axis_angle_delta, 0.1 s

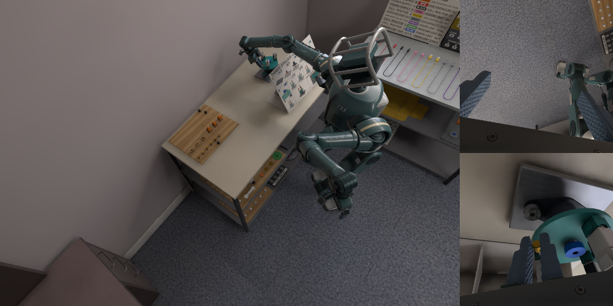R 331 -664 116, -40 16 -90, -40 -92 1, 11. L 314 475 379, 0 0 -100, 0 -100 0, 110. Base. Camera 650 829 1548, 2 -52 -85, -97 21 -15

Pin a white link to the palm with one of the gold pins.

right position: 0.0 0.0 -0.1; rotation: -0.99 -0.06 -0.14 0.1; gripper: 0.7
left position: 0.0 0.0 0.0
base: 0.0 0.0 0.0
